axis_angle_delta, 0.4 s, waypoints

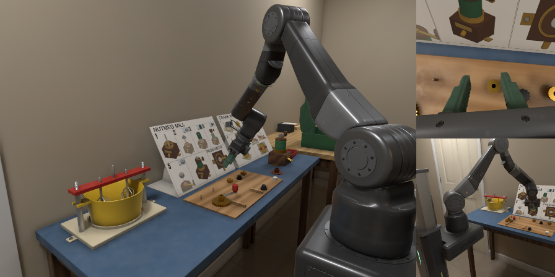R 602 -292 101, 49 10 -86, 19 -98 -1, 42. Base. Camera 33 582 434, 60 -77 -21, -79 -61 0

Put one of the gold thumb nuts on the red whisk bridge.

position: -0.4 -1.5 -3.3; rotation: -0.28 -0.03 -0.96 0.8
